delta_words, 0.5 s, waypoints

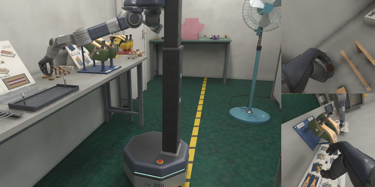R -237 80 1911, -48 86 16, -32 0 -95, 58, tips 15 10 124, 24 84 125, 7 84 126, -10 40 66, -21 39 59. L -653 326 1449, 0 100 0, 95 0 -32, 18, tips 15 -29 124, 24 -62 126, 6 -62 125, -10 -40 61, -21 -40 55. Base. Camera 1203, -1 32 95, 100 3 0

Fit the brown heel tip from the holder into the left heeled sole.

R away 1 cw 1 open 1t500500500i500500500m500501500r500500500l500500500 L up 16 close 15t502482495i498510497m500508497r500499497l500499497 B500500500
